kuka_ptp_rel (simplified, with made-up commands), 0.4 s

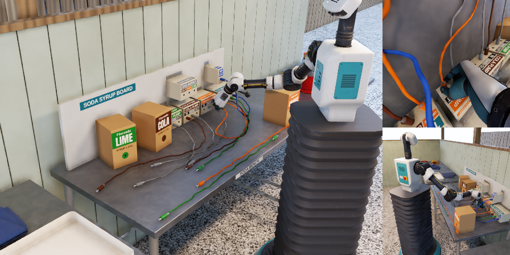R joints 5 48 71 43 -49 -86, 419 -656 59, 24 -73 -64, 53 65 -55, 2, tips 16 35 124, 16 59 125, 6 45 63, -10 43 56, -22 42 50. Torso joints 433. Base. Camera 630 1645 1053, -2 -90 -44, -100 2 1

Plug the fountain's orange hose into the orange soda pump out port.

PTP_REL {A1 3.67, A2 -0.29, A3 -3.73, A4 2.69, A5 -1.97, A6 -5.87}
GRIP(0.0)
